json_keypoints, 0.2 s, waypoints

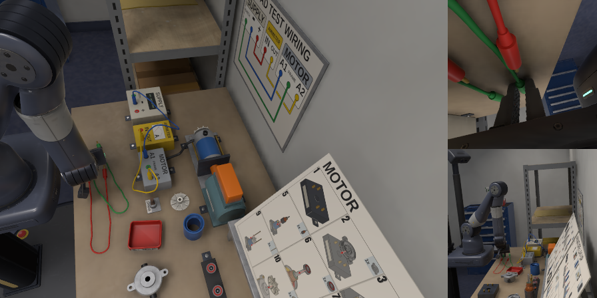R 252 86 16, -10 70 -71, -99 -14 0, 11. Base. Camera 430 -483 765, 28 53 -80, 94 -31 12
{"arm": {"points": [263.7, 2.5, 100.7, 267.1, 88.4, 15.5, 236.4, 84.2, 15.7]}, "base": [0.0, 0.0, 0.000]}

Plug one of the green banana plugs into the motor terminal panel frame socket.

{"arm": {"points": [275.5, -5.0, 142.9, 281.0, 63.5, 44.0, 262.1, 57.6, 40.9]}, "base": [0.7, -0.3, 0.001]}
